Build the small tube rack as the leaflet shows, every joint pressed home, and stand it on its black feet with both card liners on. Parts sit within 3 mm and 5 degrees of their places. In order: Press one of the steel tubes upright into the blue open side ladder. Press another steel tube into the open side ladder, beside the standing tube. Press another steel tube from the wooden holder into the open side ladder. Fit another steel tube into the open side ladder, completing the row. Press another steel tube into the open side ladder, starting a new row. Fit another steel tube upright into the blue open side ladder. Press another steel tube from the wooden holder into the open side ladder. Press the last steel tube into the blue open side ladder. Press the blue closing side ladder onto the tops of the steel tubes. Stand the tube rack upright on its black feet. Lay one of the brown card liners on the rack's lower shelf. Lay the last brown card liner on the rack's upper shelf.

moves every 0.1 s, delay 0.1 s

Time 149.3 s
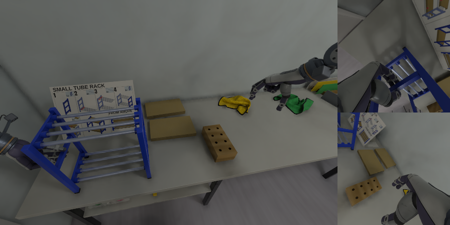C541 R592580357500600499438501579090t515495624i524599625m506601626r490540566l478539559e636549265 L399615322594528519527404509014t515472624i524444626m506442624r490457556l478458551e360557234

R472543533500520500500i500504499e488502526 L473485495502503502500t500506500i500488500m500489501r500501503l500501503
R473542533500520500500 L477480497505507503500t500502501r500502506l501502506e499500497
R473543533500520500500 L487476500508512504500r500500504l500501503e500498500
R473543534501520499500 L495474502510515505500r500500504l500500503e499496503
R473544534501520499500 L501472504511516505500r500500502l500500502e500496504
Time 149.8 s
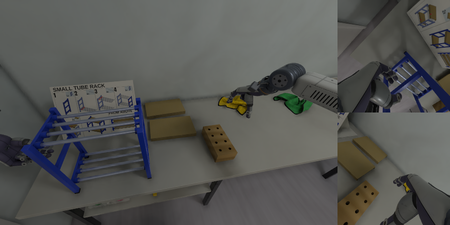C541 R578600373500600498467502595096t515488623i524605624m506606625r490540566l478539559e630551279 L389606321594532511532405498031t515477625i524431625m506431625r490459562l478460557e360558232

R474544533500520499500 L501472504512517506500t500499500r500500502
R474542533500520500500 L501471503512517506500r500500502
R474542532500519500500 L501472503511517506500l501500501
R477536528500517500500 L501472503511516505500r500501501
R483529522500514499500 L501472503511516505500
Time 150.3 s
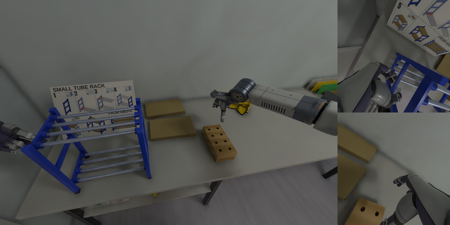C541 R565621389499600497499503600096t515488623i524605624m506606625r490540566l478539559e615557297 L389593321591541492537412471030t515476625i524431625m506431625r490459565l479460559e360556234

R491516513 L502471503511516505500
R496506505 L502471502511517506500
L502472502511517506500
L502472502511516506500
L502472503511516505500
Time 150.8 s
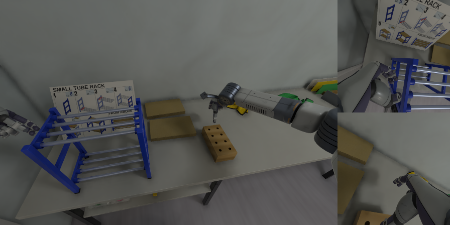C541 R562627393500600497509503600096t515488623i524605624m506606625r490540566l478539559e607561303 L389580322582552476533423445030t515476625i524431625m506431625r490460566l479460559e360553238

L501472503511516505500
L502472503511516505500
L503472502511516506500
L504474502512517506500
L506477502511516506500
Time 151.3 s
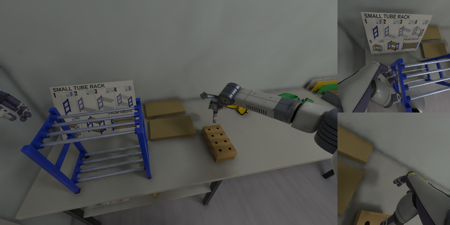C541 R562627393500600497509503600096t515488623i524605624m506606625r490540566l478539559e607561303 L390566323568565467522439424030t515476625i524431625m506431625r490460566l479460559e360549242

L510484503511516505500
L515490504511516505500
L519496505511517505500
L521499505511516506500
L522500505511516506500
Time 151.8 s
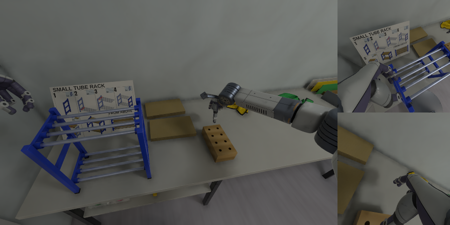C541 R562627393500600497509503600096t515488623i524605624m506606625r490540566l478539559e607561303 L395561325551578463504456410030t515476625i524431625m506431625r490460566l479460559e361546245

L523500505512516506500
L522500505511516505500
L522501505511516505500
L522501504511517505500
L522501504512517506500e502494505
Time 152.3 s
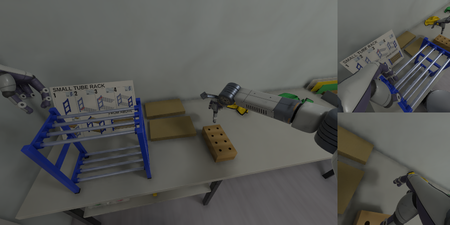C541 R562627393500600497509503600096t515488623i524605624m506606625r490540566l478539559e607561303 L406561327533589468482473406030t515476625i524431625m506431625r490460566l479460559e361545248

L522500504511516506500e502493505
L522500504511516505500
L522501504511516505500
L521501504511516505500
L521501504511516505500
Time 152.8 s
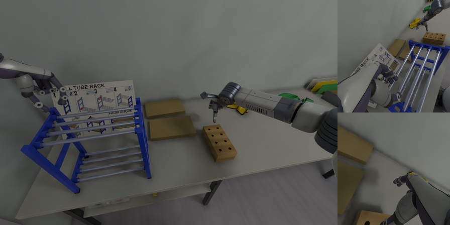C541 R562627393500600497509503600096t515488623i524605624m506606625r490540566l478539559e607561303 L415562329518596477459486410030t515476625i524431625m506431625r490460566l479460559e362542250

L521501504512516505500
L522501504512516506500
L521501503511515506500
L518501503509514505500
L514501502507511503500
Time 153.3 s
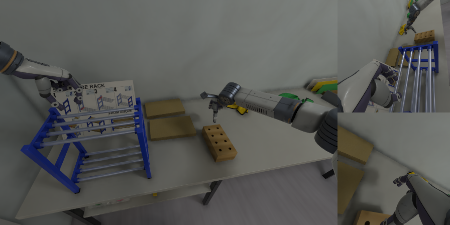C541 R562627393500600497509503600096t515488623i524605624m506606625r490540566l478539559e607561303 L426562332502600495435498424030t515476625i524431625m506431625r490460566l479460559e363541254

L508500501504506502500
L503500500
L500500500
hold
hold
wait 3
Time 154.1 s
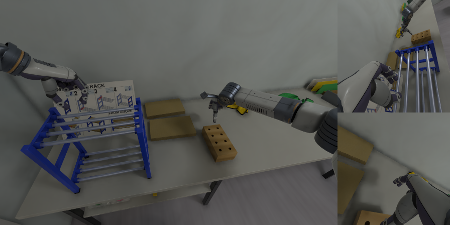C541 R562627393500600497509503600096t515488623i524605624m506606625r490540566l478539559e607561303 L428562333500600500430500429030t515476625i524431625m506431625r490460566l479460559e364540255

hold
B496500509
B489498525
B480496544
B475496557
B472497562
B474498559
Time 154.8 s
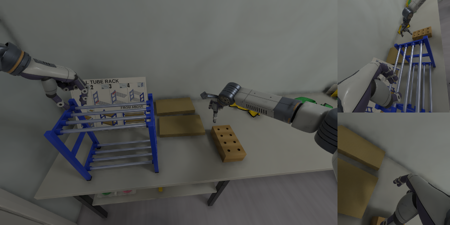C541 R561627393500600497509503600096t515488623i524605624m506606625r490540566l478539559e605561303 L428563333500600499430499429030t515476625i524431625m506431625r490460566l479460559e363540250

B479500548
B488501530
hold
hold
hold
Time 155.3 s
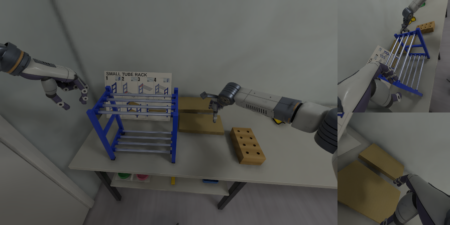C541 R562626394500600497509503600096t515488623i524605624m506606625r490540566l478539559e607561304 L429562333500600500430500429030t515476625i524431625m506431625r490460566l479460559e364540256

L501500501500500500500
hold
hold
hold
hold
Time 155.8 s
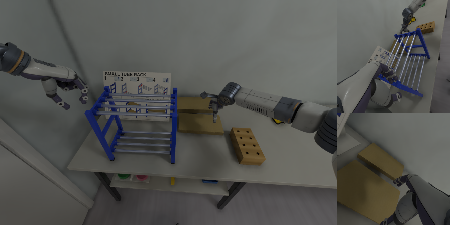C541 R562627393500600497509503600096t515488623i524605624m506606625r490540566l478539559e607561303 L429562333500600500430500429030t515476625i524431625m506431625r490460566l479460559e364540256

hold
hold
hold
hold
hold
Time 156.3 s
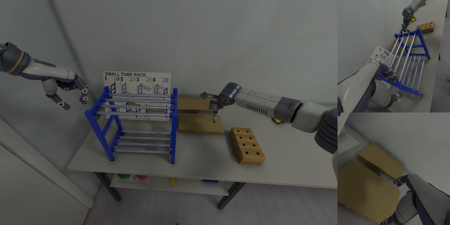C541 R562627393500600497509503600096t515488623i524605624m506606625r490540566l478539559e607561303 L428562333500600500430500429030t515476625i524431625m506431625r490460566l479460559e364540255

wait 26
Rt500499500i500501500
Rt500496499i500505498m500503499r500500502
Rt499488495i499513493m500510495r499502517l501499508
Rt499482490i498517489m499516490r497527543l499509532
Rt501482487i498520484m498517487r497572542l494546544
Rt499488489i498511489m498514489r497580520l490582516
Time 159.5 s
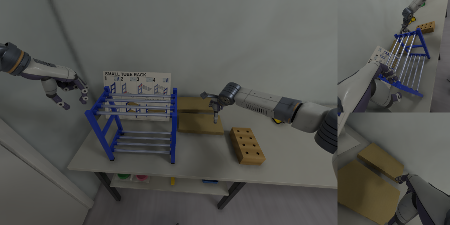C541 R562627393500600497509503600096t514473616i522620617m506619618r488553601l478542584e607561303 L428562333500600500430500429030t515476625i524431625m506431625r490460566l479460559e364540255

Rt501494493i499507493m499509493r501556496l491569494
Rr501522492l497536481
Rr501511494l500512488
R500504501r500507496l501506493
R500518505
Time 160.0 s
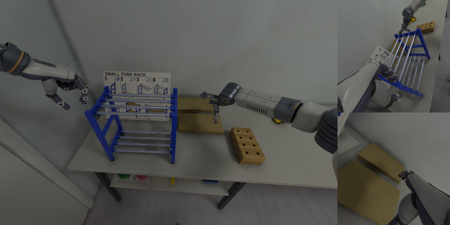C541 R562627393500600497509503600096t515464606i521630607m504630609r488628606l469623586e607561303 L428562333500600500430500429030t515476625i524431625m506431625r490460566l479460559e364540255

R499535509l500501499
R499549512
R499551513
R499544509e481521507
R499532504e487514504
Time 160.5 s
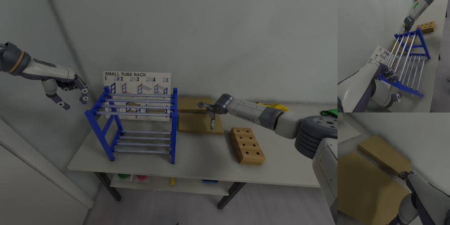C541 R561646398500600497509503600096t515464606i521630607m504630609r488631605l469625583e600570306 L428562333500600500430500429030t515476625i524431625m506431625r490460566l479460559e364540255

R500521501
R500515499
R501507500
hold
R500502500
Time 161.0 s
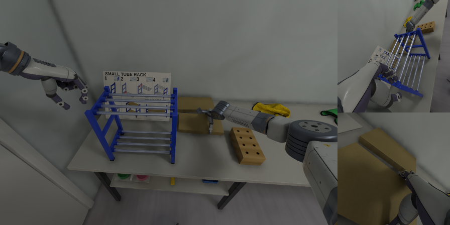C541 R561654399500600497509503600096t515463606i521630607m504630609r488631605l469625583e596575307 L428562333500600500430500429030t515476625i524431625m506431625r490460566l479460559e364540256

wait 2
R500502496
R500502490
R500502479500499500500
R500501467500496500500
R499501457501493500500e534494478
